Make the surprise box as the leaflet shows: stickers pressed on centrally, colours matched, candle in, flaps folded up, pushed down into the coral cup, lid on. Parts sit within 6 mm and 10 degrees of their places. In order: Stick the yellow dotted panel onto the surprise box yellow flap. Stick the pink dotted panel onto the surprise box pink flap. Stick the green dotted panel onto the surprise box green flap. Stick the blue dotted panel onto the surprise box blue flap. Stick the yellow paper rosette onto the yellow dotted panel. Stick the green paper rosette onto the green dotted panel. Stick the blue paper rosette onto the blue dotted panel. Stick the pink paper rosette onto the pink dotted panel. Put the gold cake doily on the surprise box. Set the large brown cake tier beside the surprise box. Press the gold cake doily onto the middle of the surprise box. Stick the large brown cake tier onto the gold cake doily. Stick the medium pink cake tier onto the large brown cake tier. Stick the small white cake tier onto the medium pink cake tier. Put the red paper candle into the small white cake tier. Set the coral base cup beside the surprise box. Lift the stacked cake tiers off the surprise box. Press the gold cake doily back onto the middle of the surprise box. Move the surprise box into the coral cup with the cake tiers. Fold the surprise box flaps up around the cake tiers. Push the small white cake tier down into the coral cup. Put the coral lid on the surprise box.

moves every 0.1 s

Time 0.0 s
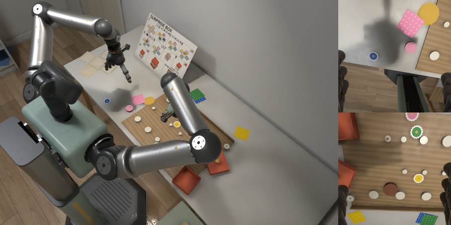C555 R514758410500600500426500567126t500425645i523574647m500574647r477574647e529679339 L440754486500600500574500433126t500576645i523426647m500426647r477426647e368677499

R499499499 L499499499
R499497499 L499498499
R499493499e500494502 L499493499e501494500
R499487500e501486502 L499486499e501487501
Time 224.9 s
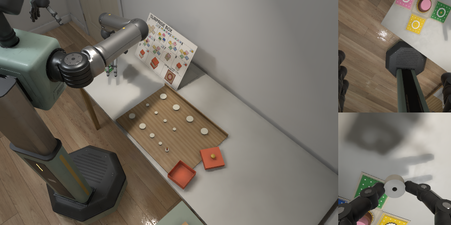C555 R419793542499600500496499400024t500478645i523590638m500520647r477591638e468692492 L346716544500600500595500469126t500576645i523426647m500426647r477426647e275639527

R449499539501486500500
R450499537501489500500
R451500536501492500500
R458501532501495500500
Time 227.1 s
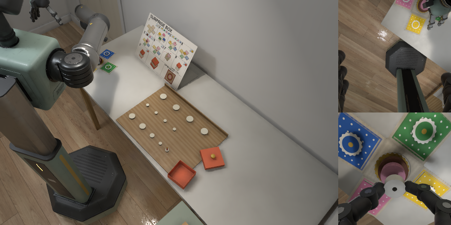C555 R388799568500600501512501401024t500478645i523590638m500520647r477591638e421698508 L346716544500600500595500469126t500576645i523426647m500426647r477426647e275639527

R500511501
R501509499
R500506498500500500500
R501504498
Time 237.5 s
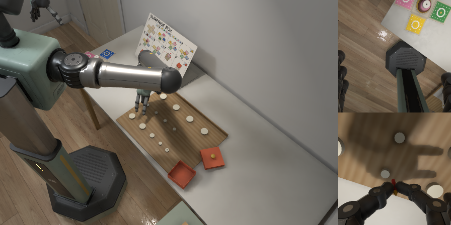C555 R470794474501600500468500405000t500490644i523584642m500508646r477578645e503689418 L347716544500600500595500469126t500576645i523426647m500426647r477426647e275639527

R452498549500477500500i500496502m500481490e495501580
R452498548500477500500e488500577
R453497549500477500500e479500576
R454497549500477500500e474501569
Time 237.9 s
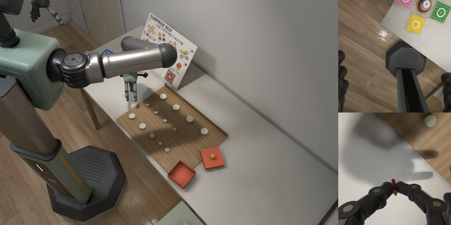C555 R450794495501600499503499400000t500490644i523581644m500508646r477578645e498690452 L346716544500600500595500469126t500576645i523426647m500426647r477426647e275639527

R455497550501477500500t500511495i500498500e468501564
R454497550501477501500e464500559
R455497550500477501500e460498555
R455496551500477500500
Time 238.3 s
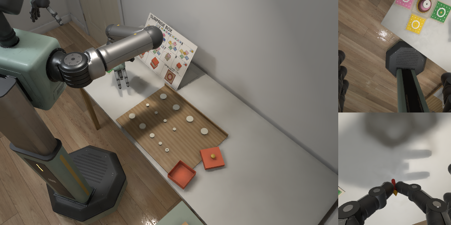C555 R431794518500600500537499407000t500490644i523578644m500508646r477578645e482689479 L346716544500600500595500469126t500576645i523426647m500426647r477426647e275639527

R456495550501477500500
R456496550501477501500
R457497549500478501500
R457496550500478500500
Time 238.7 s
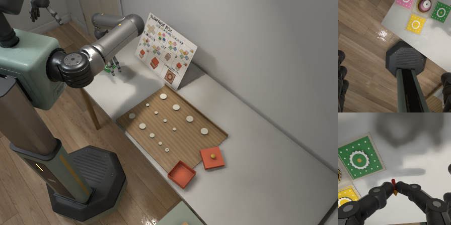C555 R411792541500600499567499426000t500490644i523578644m500508646r477578645e461689497 L346716544500600500595500469126t500576645i523426647m500426647r477426647e275639527

R458496548501481500500
R460497545501486500500
R465498539501491500500
R472498532501495501500
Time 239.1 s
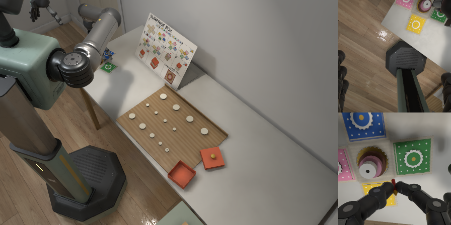C555 R394791562501600499582499443000t500490644i523578644m500508646r477578645e434689508 L346716544500600500595500469126t500576645i523426647m500426647r477426647e275639527

R481498522
R488498514
R495498506501500500500
hold
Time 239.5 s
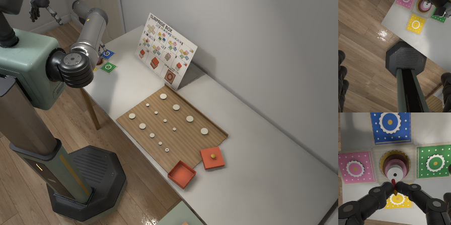C555 R388791569500600500583500445000t500490644i523578644m500508646r477578645e421690509 L346716544500600500595500469126t500576645i523426647m500426647r477426647e275639527

hold
hold
hold
hold
R501500498
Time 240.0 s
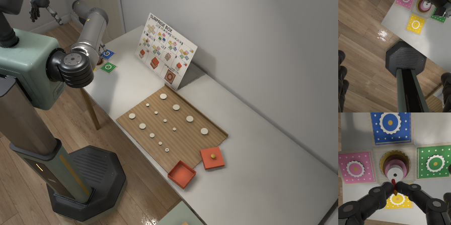C555 R388791569500600500583500445000t500490644i523578644m500508646r477578645e421690509 L346716544500600500595500469126t500576645i523426647m500426647r477426647e275639527

R503500497
hold
hold
hold
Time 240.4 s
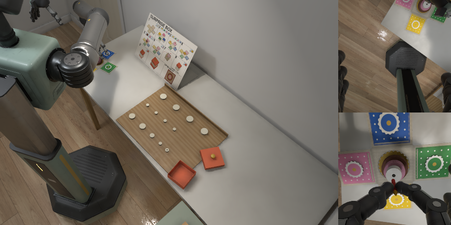C555 R389791569500600500583500445000t500490644i523578644m500508646r477578645e422690509 L346716544500600500595500469126t500576645i523426647m500426647r477426647e275639527

hold
R501501498
R501503498
R501504499
R501505499
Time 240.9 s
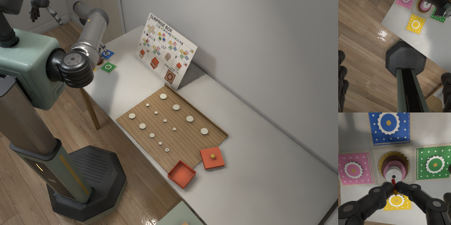C555 R389792569500600500583500445000t500490644i523578644m500508646r477578645e422691509 L346716544500600500595500469126t500576645i523426647m500426647r477426647e275639527

R501505498
R501504498
R501503498
R501503498
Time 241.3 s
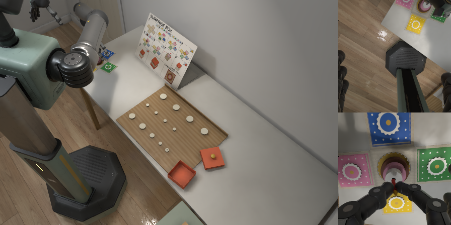C555 R389795569500600500583500445000t500490644i523578644m500508646r477578645e421693509 L346716544500600500595500469126t500576645i523426647m500426647r477426647e275639527

R500503497
R500502497
R500501497
R500501498
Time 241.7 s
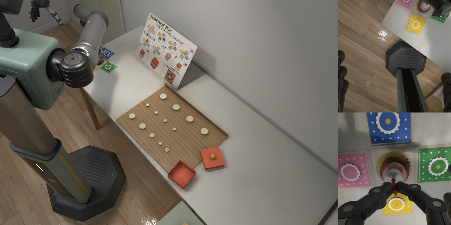C555 R388796569500600500583500445000t500490644i523578644m500508646r477578645e421693509 L346716544500600500595500469126t500576645i523426647m500426647r477426647e275639527

R500501497
R500501497
R501501498
R501501498
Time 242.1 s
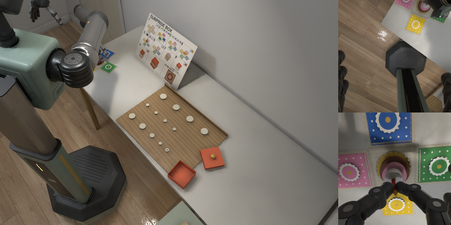C555 R388797569500600500583500445000t500490644i523578644m500508646r477578645e421694509 L346716544500600500595500469126t500576645i523426647m500426647r477426647e275639527

R500502498
R500503498
R501503498
R501503498
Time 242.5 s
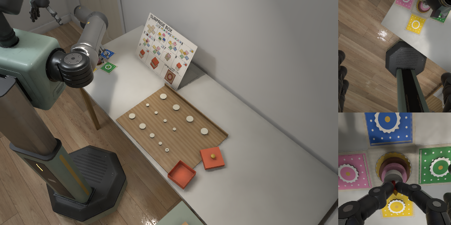C555 R388799568500600500583500445000t500490644i523578644m500508646r477578645e420695509 L346716544500600500595500469126t500576645i523426647m500426647r477426647e275639527

R500504498
R500504498
R501499498
hold
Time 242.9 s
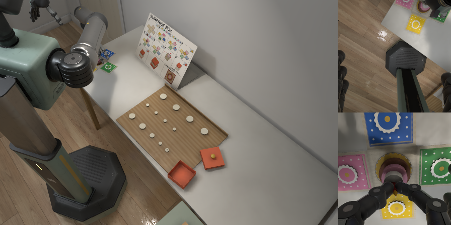C555 R388800568500600500583500445000t500490644i523578644m500508646r477578645e420696509 L346716544500600500595500469126t500576645i523426647m500426647r477426647e275639527

hold
hold
hold
hold
Rt500510496i500499501m500483492
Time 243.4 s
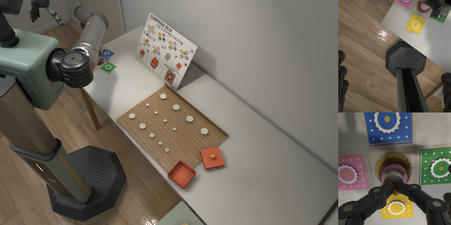C555 R388799568500600500583500445000t500490644i523578645m500508646r477578645e420696509 L346716544500600500595500469126t500576645i523426647m500426647r477426647e275639527

Rt500505498m500492496
Rt500499500i500500499m500500501
Ri500500499m500501500
Rt500499500i500501499
Rt500499500i500501500m500500499
Rt500498500i500502500m500502500r500502499
Rt500494500i500506498m500506500r500506497
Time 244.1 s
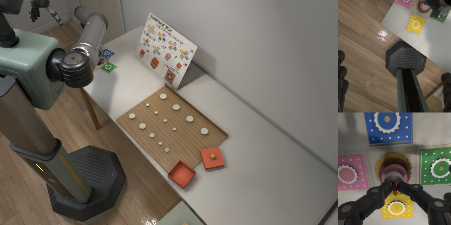C555 R388799568500600500583500445005t500487645i523580644m500511647r477578644e420696509 L346716544500600500595500469126t500576645i523426647m500426647r477426647e275639527

Rt500489500i500514492m500511500r500513493
Ri500516490r500514492
Rt500493500i500515490r500516490
Ri500512492r500513491
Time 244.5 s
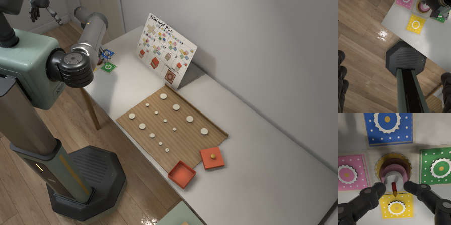C555 R388799568500600500583500445025t500478645i523596634m500520646r477595635e420696509 L346716544500600500595500469126t500576645i523426647m500426647r477426647e275639527

hold
Ri500504496r500505496
Ri500502498r500503497
hold
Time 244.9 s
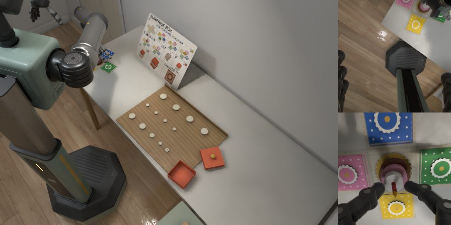C555 R388799568500600500583500445026t500477645i523602630m500521646r477601630e420696509 L346716544500600500595500469126t500576645i523426647m500426647r477426647e275639527

hold
hold
hold
R501492498
R501484498
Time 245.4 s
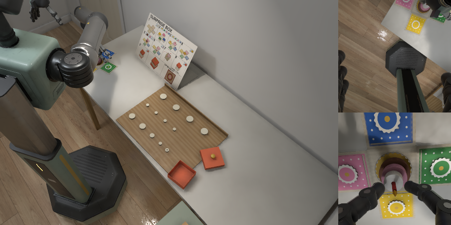C555 R388798568500600500583500445026t500477645i523603629m500521646r477602629e421695509 L346716544500600500595500469126t500576645i523426647m500426647r477426647e275639527

R501478498
R501475498
R500481498
hold
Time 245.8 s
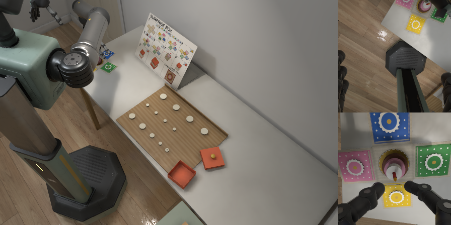C555 R388789568500600501583500445026t500477645i523603629m500521646r477602629e423689509 L346716544500600500595500469126t500576645i523426647m500426647r477426647e275639527

hold
hold
Rt500499501m500501501r500500501
Rt500490504i500495505m500510503r500495505
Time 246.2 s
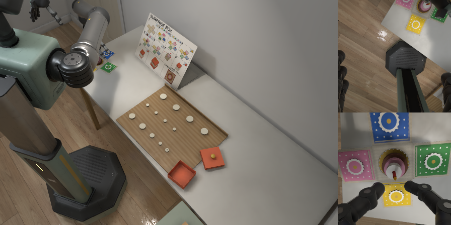C555 R388789568500600500583500445027t500477645i523603629m500522647r477603629e423689509 L346716544500600500595500469126t500576645i523426647m500426647r477426647e275639527

Rt500472505i500485511m500524504r500485511
Rt500457502i500477515m500541502r500476515
Rt500457498i500476514m500541498r500477513
Rt500470496i500483508r500484508
